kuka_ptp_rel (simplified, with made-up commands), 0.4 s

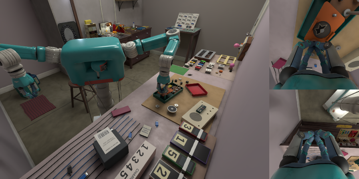R joints 105 90 -84 124 113 -88 -33, 368 -319 177, 0 1 -100, 3 100 1, 5, tips 0 -9 124, 9 0 124, 0 9 123, -9 0 123. L joints 72 103 -72 123 -80 77 143, 357 431 78, 1 0 -100, -29 96 -1, 5, tips 0 9 123, 10 0 123, 0 -9 123, -9 0 123. Torso joints 339. Base. Camera 984 138 598, -79 13 -60, 18 98 -2

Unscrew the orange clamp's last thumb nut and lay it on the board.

R: GRIP(4.1)
L: PTP_REL {A1 -0.55, A2 -0.14, A3 0.67, A4 -0.15, A5 -0.05, A6 0.33, A7 19.96}
L: GRIP(7.8)
L: SET_middle({middle_x 0.0, middle_y -1.0, middle_z 0.2})
